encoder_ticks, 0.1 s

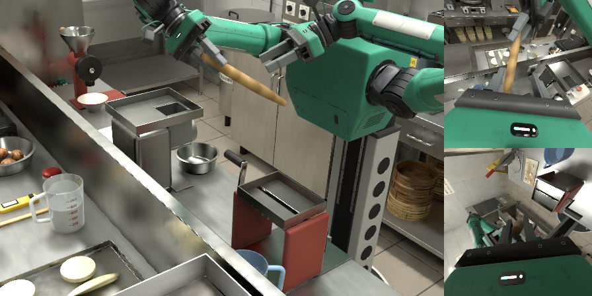R joints 105 8 -71 55 138 -91 37, 610 98 550, -39 68 -62, 23 -58 -78, 24. L joints 146 56 -105 133 -98 55 -119, 493 138 549, 78 -40 -47, -47 -88 -2, 60. Torso joints 656. Camera 1297 1030 967, -53 -70 -48, -81 59 3
3240,2137,1240,2672,3615,1008,2467,24,3704,2686,855,3558,933,2676,695,60,656

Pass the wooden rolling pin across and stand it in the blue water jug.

3244,2119,1210,2689,3548,1058,2453,0,3726,2700,865,3562,970,2690,680,60,656
